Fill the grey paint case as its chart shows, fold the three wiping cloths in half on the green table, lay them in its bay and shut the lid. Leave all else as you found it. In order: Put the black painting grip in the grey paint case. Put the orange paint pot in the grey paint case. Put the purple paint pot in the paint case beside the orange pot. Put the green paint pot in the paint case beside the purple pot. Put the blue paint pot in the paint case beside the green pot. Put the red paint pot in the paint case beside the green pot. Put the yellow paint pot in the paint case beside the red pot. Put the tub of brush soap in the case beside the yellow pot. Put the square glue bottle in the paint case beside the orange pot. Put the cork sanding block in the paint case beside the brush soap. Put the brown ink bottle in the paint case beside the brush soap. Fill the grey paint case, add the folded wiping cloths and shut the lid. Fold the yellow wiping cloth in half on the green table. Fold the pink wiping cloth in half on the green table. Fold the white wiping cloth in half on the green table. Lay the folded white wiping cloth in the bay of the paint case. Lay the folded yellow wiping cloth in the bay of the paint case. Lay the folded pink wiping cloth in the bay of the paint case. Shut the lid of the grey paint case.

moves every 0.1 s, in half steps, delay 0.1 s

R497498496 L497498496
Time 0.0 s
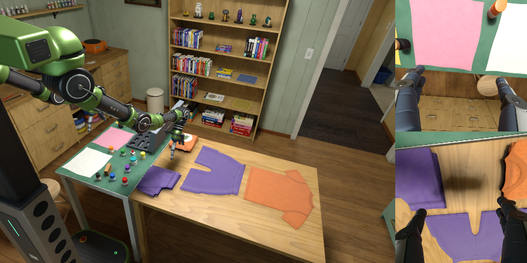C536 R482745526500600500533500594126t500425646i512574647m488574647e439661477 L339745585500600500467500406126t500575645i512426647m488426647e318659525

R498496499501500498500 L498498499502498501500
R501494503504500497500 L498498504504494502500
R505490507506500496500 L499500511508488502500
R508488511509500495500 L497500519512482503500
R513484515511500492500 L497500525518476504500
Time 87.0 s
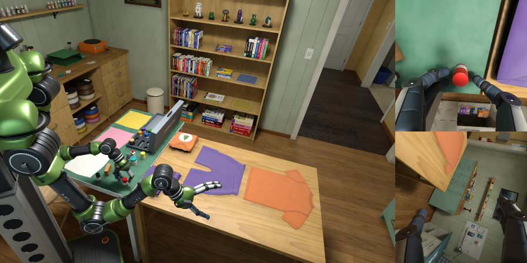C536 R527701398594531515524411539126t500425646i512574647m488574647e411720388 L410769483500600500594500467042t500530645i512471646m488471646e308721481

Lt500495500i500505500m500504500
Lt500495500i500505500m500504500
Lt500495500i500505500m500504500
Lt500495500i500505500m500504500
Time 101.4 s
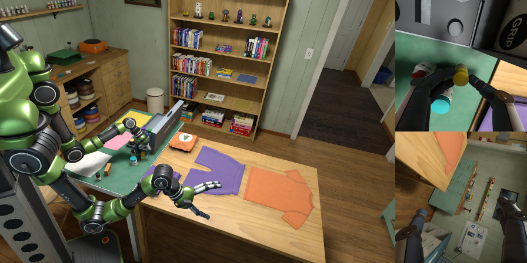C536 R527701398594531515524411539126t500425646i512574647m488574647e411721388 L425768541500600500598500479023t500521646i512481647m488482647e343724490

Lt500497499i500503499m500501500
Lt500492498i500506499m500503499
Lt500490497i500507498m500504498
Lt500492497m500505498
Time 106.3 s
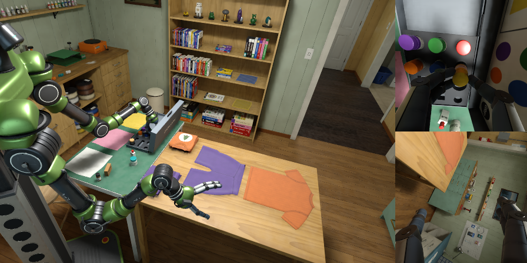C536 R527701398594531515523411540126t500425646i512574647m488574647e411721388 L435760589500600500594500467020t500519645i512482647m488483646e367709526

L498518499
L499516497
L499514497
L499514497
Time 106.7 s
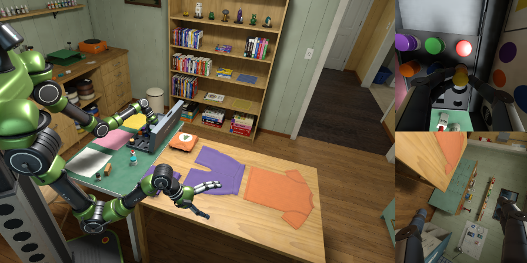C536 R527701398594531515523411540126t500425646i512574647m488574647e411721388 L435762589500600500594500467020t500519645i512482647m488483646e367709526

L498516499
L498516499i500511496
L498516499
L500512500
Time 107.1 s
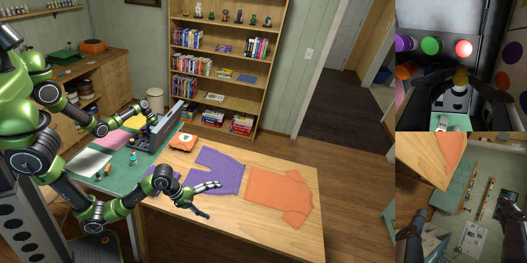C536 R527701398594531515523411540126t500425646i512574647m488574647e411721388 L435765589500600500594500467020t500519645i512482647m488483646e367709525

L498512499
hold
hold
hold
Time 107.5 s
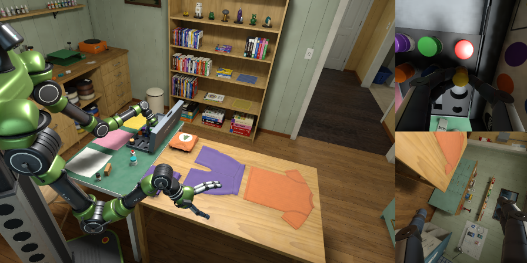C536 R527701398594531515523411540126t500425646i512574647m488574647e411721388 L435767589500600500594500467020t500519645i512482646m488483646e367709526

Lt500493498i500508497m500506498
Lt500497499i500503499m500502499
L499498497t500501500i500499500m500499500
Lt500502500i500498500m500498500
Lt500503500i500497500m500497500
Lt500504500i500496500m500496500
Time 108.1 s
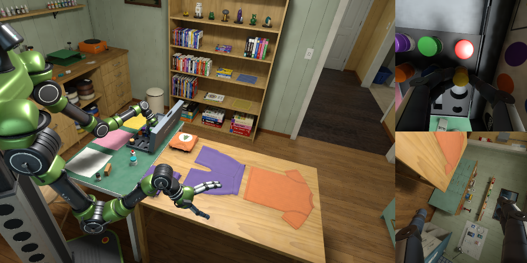C536 R527701398594531515524411540126t500425646i512574647m488574647e411721388 L435767589500600500594500467023t500521646i512481647m488482646e367709525

Lt500503500
Lm500497500
Lm500498500
Li500499500m500498500
hold
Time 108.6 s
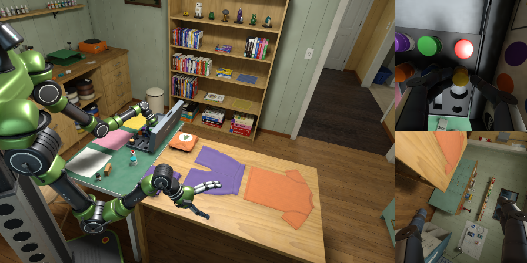C536 R527701398594531515523411540126t500425646i512574647m488574647e411721388 L435767589500600500594500467031t500525646i512477647m488478646e367709525

hold
L498488499t500508500i500492500m500491500
L498478499t500511500i500489500m500489500
L495466496
L491460491m500495500
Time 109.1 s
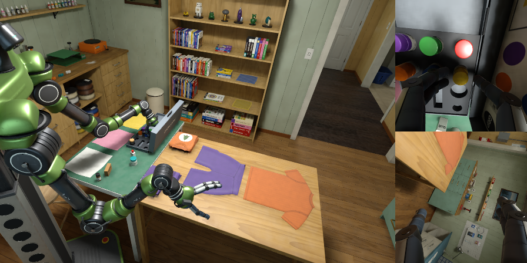C536 R527701398594531515523411540126t500425646i512574647m488574647e411721388 L435765589500600500594500467048t500533646i512468647m488468646e367709525

L483458480
L473460469
L460468454
L449474440
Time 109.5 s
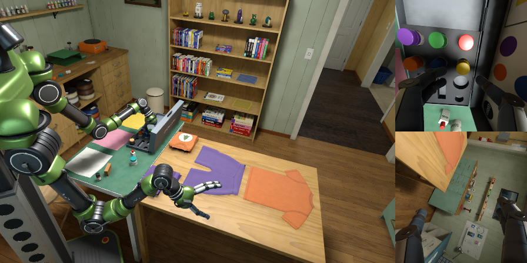C536 R527701398594531515523411540126t500425646i512574647m488574647e411721388 L433760587500600501594500467053t500536646i512465647m488466646e365711523

L438484425
L434490417
L433496409
L438498403
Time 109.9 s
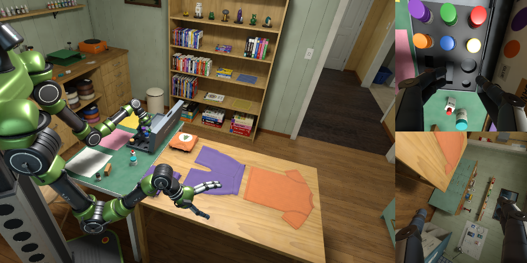C536 R527701398594531515523411540126t500425646i512574647m488574647e411721388 L425757577500600501594500467053t500536646i512465647m488465646e358717514

L444500397
L453500392
L461500389
L470498388498500499500
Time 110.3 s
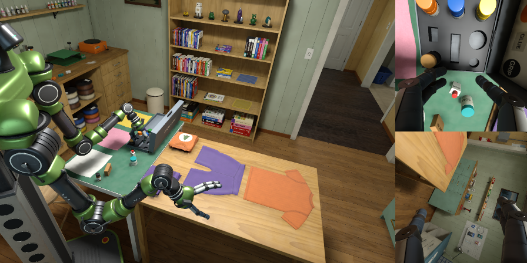C536 R527701398594531515524411539126t500425646i512574647m488574647e411721388 L416757562500600501594500467054t500536646i512465647m488465646e349722501

L480498386
L488500387
L495504393
L498508399
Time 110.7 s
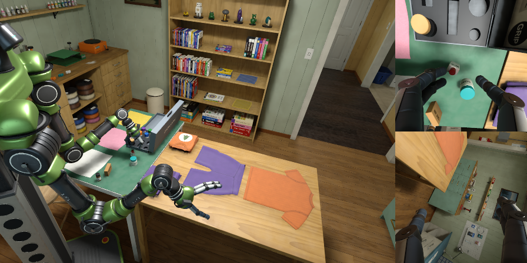C536 R527701398594531515524411539126t500425646i512574647m488574647e411721388 L413757543500600501594500467054t500536646i512465647m488465646e340725489

L500514413
L501520429
L500528449
L499534466
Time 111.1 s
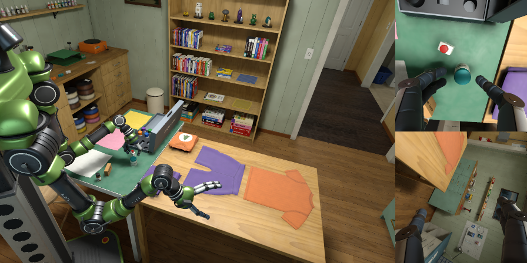C536 R527701398594531515524411539126t500425646i512574647m488574647e411720388 L413759530500600500594500467054t500536646i512465647m488465646e333725482

L498536481
L498536490
L497534496
L498528499
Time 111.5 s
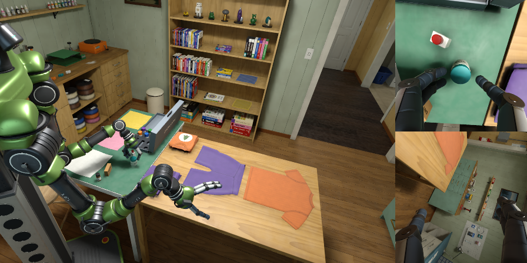C536 R527701398594531515524411539126t500425646i512574647m488574647e411720388 L413764527500600500594500467054t500536646i512465647m488465646e330725479

L498520499
hold
hold
hold
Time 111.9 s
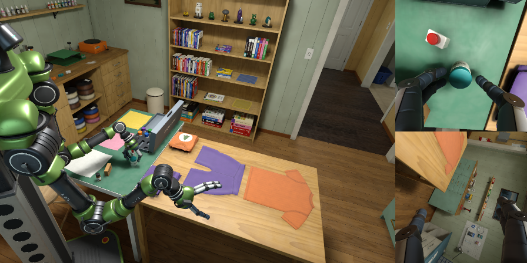C536 R527701398594531515524411539126t500425646i512574647m488574647e411720388 L413768527500600500594500467054t500536646i512465647m488465646e330725479

hold
Lt500495500i500505500m500505500
hold
Lt500495500i500505500m500505500
Lt500495500i500505500m500505500
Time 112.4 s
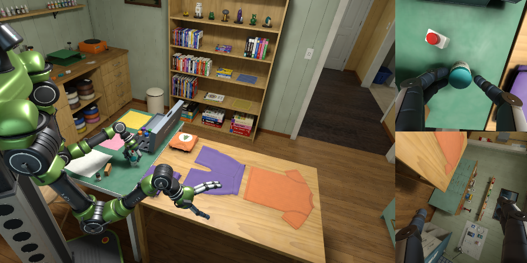C536 R527701398594531515524411539126t500425646i512574647m488574647e411720388 L413768527500600500594500467046t500532646i512469647m488469646e330725479

Lt500495500i500505500m500505500
Lt500495500i500505500m500505500
Lt500495500i500505500m500505500
Lt500499500i500501500m500505500
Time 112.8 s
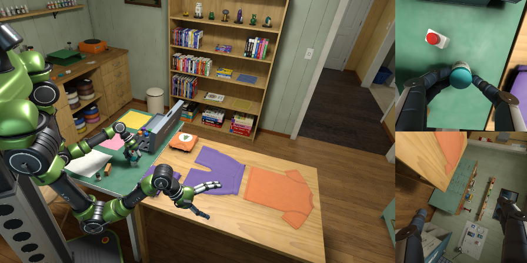C536 R527701398594531515524411539126t500425646i512574647m488574647e411720388 L413768527500600500594500467036t500527646i512474647m488475646e330725479

Lt500498499i500502499m500501500
Lt500493498i500505498m500503499
Lt500489497i500508498m500506498
Lt500488497i500509498m500508498
Li500510498
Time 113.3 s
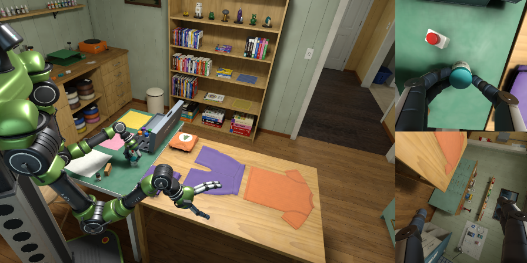C536 R527701398594531515524411539126t500425646i512574647m488574647e411720388 L413768527500600500594500467033t500525645i512474647m488476646e330725479

Lm500508498
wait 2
L497488501
L497478501
L498464499
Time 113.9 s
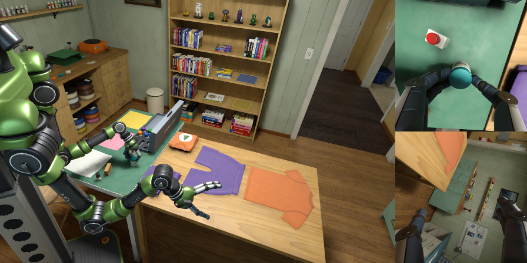C536 R527701398594531515524411539126t500425646i512574647m488574647e411720388 L413768527500600500594500467033t500525645i512475647m488476646e330725479

L498454499
L498448499
L498444504
L499446511
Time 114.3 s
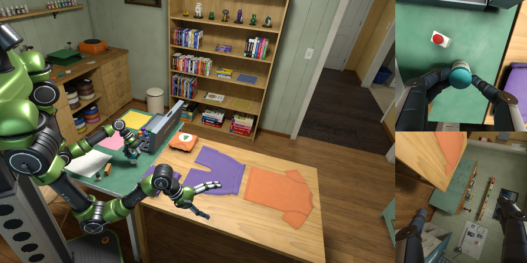C536 R527701398594531515524411539126t500425646i512574647m488574647e411720388 L413763527500600500594500467033t500525645i512475647m488476646e330725479

L498448523
L498456541
L495464560
L495474582
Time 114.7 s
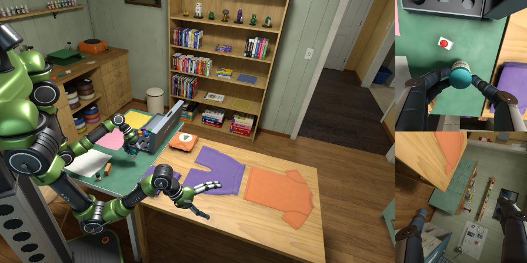C536 R527701398594531515524411539126t500425646i512574647m488574647e411720388 L413754529500600500594500467033t500525645i512475647m488476646e333725482

L495484598
L499490611
L504494615
L514496616
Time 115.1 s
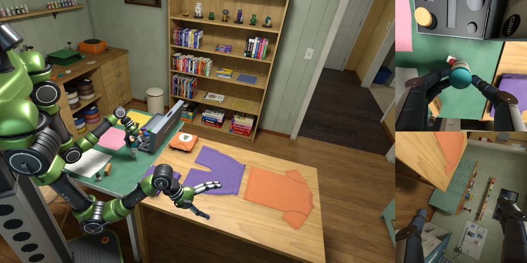C536 R527701398594531515524411539126t500425646i512574647m488574647e411721388 L413751543500600500594500467033t500525645i512475647m488476646e341725489

L525498612
L539498606
L552500599
L561502585
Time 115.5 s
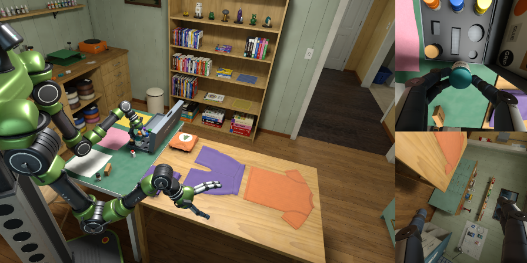C536 R527701398594531515523411539126t500425646i512574647m488574647e411721388 L416751560500600500594500467033t500525645i512475647m488476646e349722501

L563508571
L559514553
L548518539
L534522526
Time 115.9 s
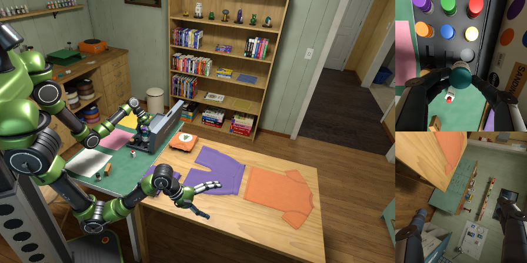C536 R527701398594531515524411540126t500425646i512574647m488574647e411721388 L425752573500600500594500467033t500525645i512475647m488476646e357718512

L522520515
L510514507
hold
L500502500
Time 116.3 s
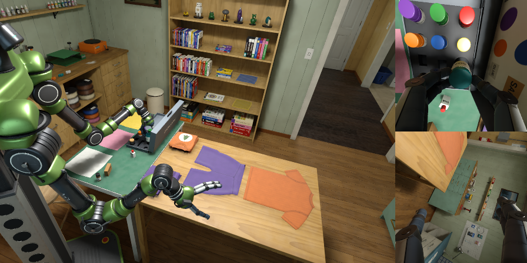C536 R527701398594531515524411540126t500425646i512574647m488574647e411721388 L430756576500600500594500467033t500525645i512475647m488476646e361716515

hold
hold
hold
L499502497
L499508497
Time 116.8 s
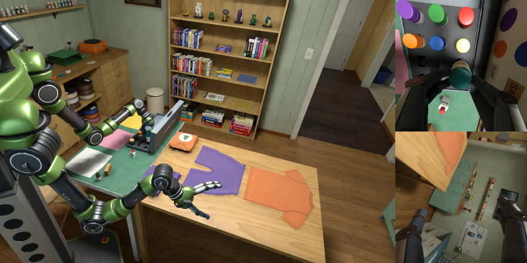C536 R527701398594531515524411540126t500425646i512574647m488574647e411721388 L430756576500600500594500467033t500525645i512475647m488476646e361716515

L499514497
L496516498
L498518499
L498518499
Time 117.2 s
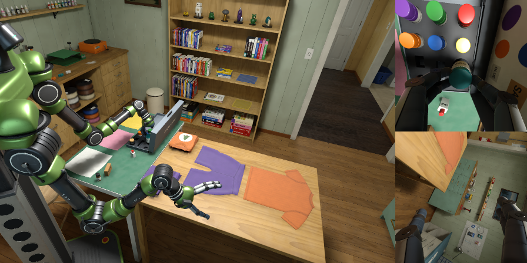C536 R527701398594531515524411540126t500425646i512574647m488574647e411721388 L430759576500600500594500467033t500525645i512475647m488476646e360716515

L499518497
L499516497
L499514497
L498514499
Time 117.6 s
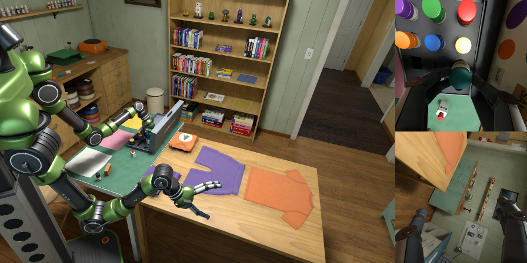C536 R527701398594531515524411540126t500425646i512574647m488574647e411721388 L430762576500600500594500467033t500525645i512475647m488476646e360716515

L498516499
L498516499
L498516499
L498514499
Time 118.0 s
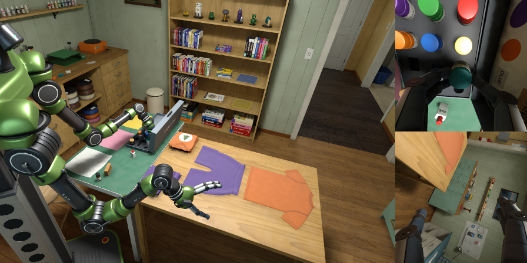C536 R527701398594531515523411540126t500425646i512574647m488574647e411721388 L430764576500600500594500467033t500525645i512475647m488476646e360716514

L498514499
L498512499
hold
hold
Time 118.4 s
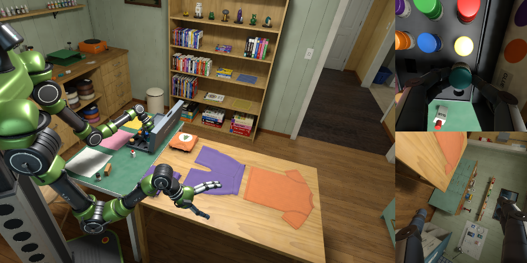C536 R527701398594531515524411540126t500425646i512574647m488574647e411721388 L430767576500600500594500467033t500525645i512475647m488476646e360716514

hold
Lt500492498i500507498m500506498
Lt500497499i500503499m500502499
Lt500501500i500499500m500499500
L498498499t500502500i500498500m500498500
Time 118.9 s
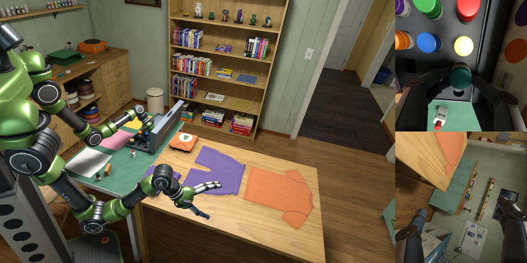C536 R527701398594531515524411539126t500425646i512574647m488574647e411721388 L430767576500600500594500467033t500525645i512474647m488476646e360716514

Lt500503500i500496500m500496500
Lt500504500i500496500m500495500
Lt500504500
hold
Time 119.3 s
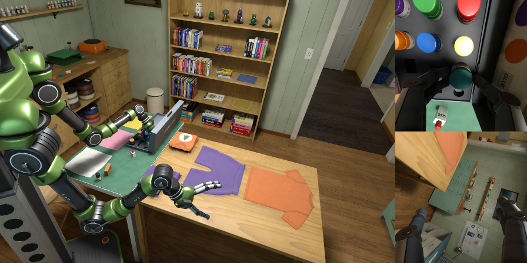C536 R527701398594531515524411540126t500425646i512574647m488574647e411721388 L430767576500600500594500467041t500529645i512471647m488472646e360716514

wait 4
L498490499t500499500i500501500m500501500
L496478498t500495499i500504499m500503499
L494466495t500499500i500501500m500501500
L487460489t500495499i500504499m500504500
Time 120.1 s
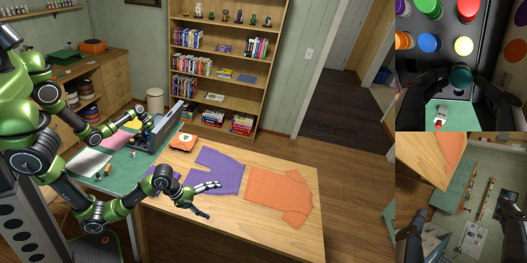C536 R527701398594531515524411540126t500425646i512574647m488574647e411721388 L430766576500600500594500467043t500530645i512471647m488471646e360716514

L477460480500498500500t500499501i500501501m500501501
L463462471500496500500t500497500i500502500m500501500
L446470456499492502500t500501500
L434476443500490500500t500501500
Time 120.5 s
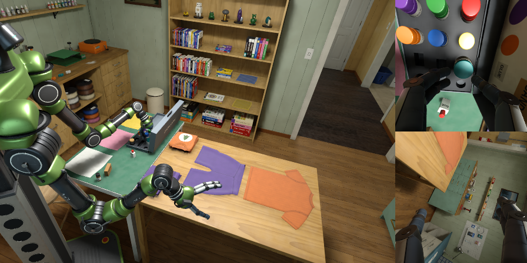C536 R527701398594531515524411540126t500425646i512574647m488574647e411721388 L428760574500600500595500468037t500527645i512473647m488473646e358718512

L425486430499488502500
L421492419500486500500
L424496409500484500500
L427498404500484500500
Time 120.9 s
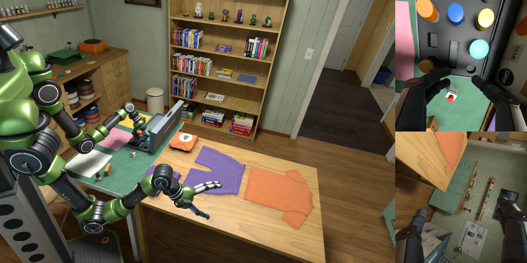C536 R527701398594531515523411539126t500425646i512574647m488574647e411721388 L417757565500600500596500473038t500528645i512473646m488473646e350722502

L430498401499484502500
L431498400499486502500
L432500398499486502500
L432500398500486500500
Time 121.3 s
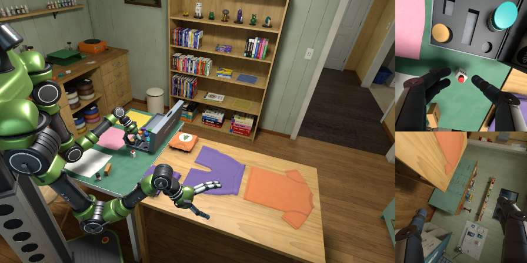C536 R527701398594531515524411539126t500425646i512574647m488574647e411721388 L407757550500600500598500481038t500528645i512473646m488473646e338725487

L432500398500484500500
L431498400500484500500
L435498401498484499500
L447498423
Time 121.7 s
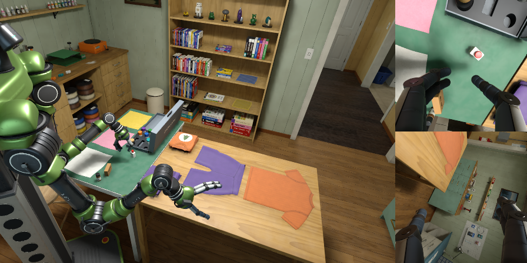C536 R527701398594531515523411539126t500425646i512574647m488574647e411721388 L396757534500600501599500489038t500528645i512473646m488473646e326724472

L466500452
L484500479
hold
hold
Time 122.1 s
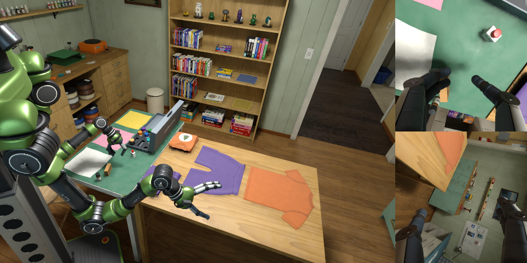C536 R527701398594531515523411539126t500425646i512574647m488574647e411720388 L390757525500600500600500494038t500528645i512473646m488473646e317721462

hold
hold
L506500510500490500500t500502500i500498500m500498500
L517500520500482500500
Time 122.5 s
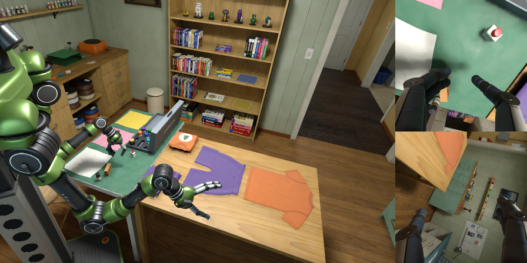C536 R527701398594531515524411539126t500425646i512574647m488574647e411720388 L390757525500600500600500494038t500528645i512473646m488473646e317721462

L532502535500470500500
L540502546500464500500
L545502553500458500500
L549504555502454501500
